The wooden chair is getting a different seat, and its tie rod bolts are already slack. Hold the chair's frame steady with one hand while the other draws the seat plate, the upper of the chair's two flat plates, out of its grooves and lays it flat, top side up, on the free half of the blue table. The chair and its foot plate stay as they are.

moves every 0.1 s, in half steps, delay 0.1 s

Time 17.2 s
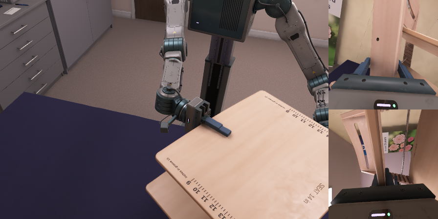C543 R543635368575499434501600500010e510643495 L623658360472503404410465525075e677681491

R501482511490500490500
R502486510489500488500
R502486510487500487500
hold
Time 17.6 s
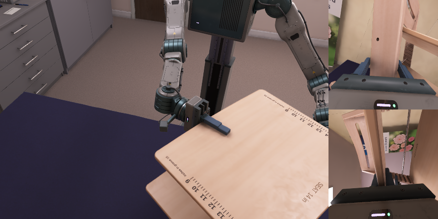C543 R542634369575498434502600499012e510643496 L623658360472503404410465525075e677681491

R501486511489500488500
hold
hold
hold
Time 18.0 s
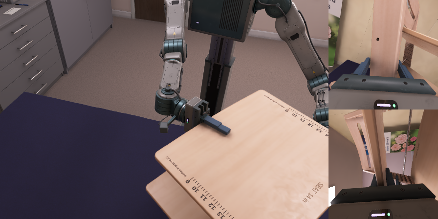C543 R542634369575495434503600497013e510644496 L623658360472503404410465525075e677681491

R496488515
R491488521
R484490533493500492500
R479490539494500495500
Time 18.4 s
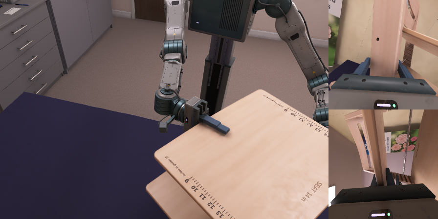C543 R542634370575495434504600497014e510645496 L623658360472503404410465525075e677681491

R474490545495500496500
R471490546
R473488543
R476490540
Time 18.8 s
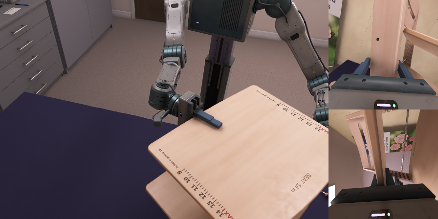C543 R537634376575497434502600498011e510653500 L623658360472503404410465525075e677681491

R484490533
R488490524
R495490516
hold
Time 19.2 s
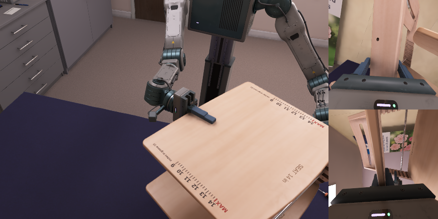C543 R534634380575496434503600498010e510659503 L623658360472503404410465525075e677681491

R499488507
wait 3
R496490512
R488490521
R474492536495500493500
